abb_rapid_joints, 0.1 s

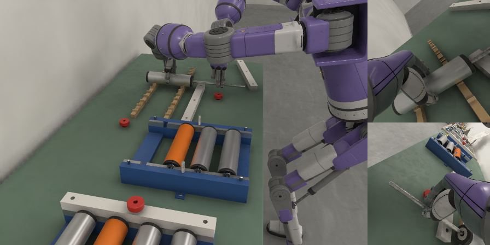R joints 142 36 -134 120 -65 21 144, 397 -34 843, 1 0 -100, -4 100 -1, 5, tips 15 35 124, 23 55 125, 6 54 125, -10 43 56. L joints 110 9 -85 46 114 -66 -64, 608 -42 845, -2 0 -100, 4 100 0, 42, tips 15 -18 124, 21 -74 125, 4 -75 125, -12 -75 121. Torso joints 367. Base. Camera 303 1131 1345, 18 -84 -51, -98 -21 1
T_ROB_R: MoveAbsJ [141.8,36.2,-133.8,119.7,-64.8,21.1,143.5], vmax, fine, tool0;
T_ROB_R: g_MoveTo 4.7;
T_ROB_R: Set_thumb [15.3,34.8,124.3];
T_ROB_R: Set_index [23.2,55.0,125.3];
T_ROB_R: Set_middle [6.5,53.9,125.0];
T_ROB_R: Set_ring [-9.9,43.2,55.7];
T_ROB_L: MoveAbsJ [109.9,8.7,-85.1,45.5,113.6,-66.2,-63.8], vmax, fine, tool0;
T_ROB_L: g_MoveTo 41.7;
T_ROB_L: Set_thumb [14.7,-17.9,124.4];
T_ROB_L: Set_index [21.1,-74.4,125.4];
T_ROB_L: Set_middle [4.0,-74.8,125.2];
T_ROB_L: Set_ring [-12.3,-74.7,121.4];
Set_torso [366.6];
Set_base [0.0,0.0,0.0];

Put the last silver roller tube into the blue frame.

T_ROB_R: MoveAbsJ [141.3,36.4,-133.1,118.9,-64.2,21.9,142.7], vmax, fine, tool0;
T_ROB_R: g_MoveTo 0.0;
T_ROB_R: Set_thumb [16.2,49.7,119.6];
T_ROB_R: Set_index [22.1,49.3,123.2];
T_ROB_R: Set_middle [5.8,46.2,121.7];
T_ROB_R: Set_ring [-9.9,43.2,55.8];
T_ROB_L: MoveAbsJ [110.0,8.7,-85.1,45.6,113.6,-66.3,-63.8], vmax, fine, tool0;
T_ROB_L: g_MoveTo 26.9;
T_ROB_L: Set_thumb [15.3,-41.0,119.3];
T_ROB_L: Set_index [21.3,-61.7,123.3];
T_ROB_L: Set_middle [4.2,-67.4,123.1];
T_ROB_L: Set_ring [-12.0,-71.4,120.8];
Set_base [0.0,0.1,0.0];
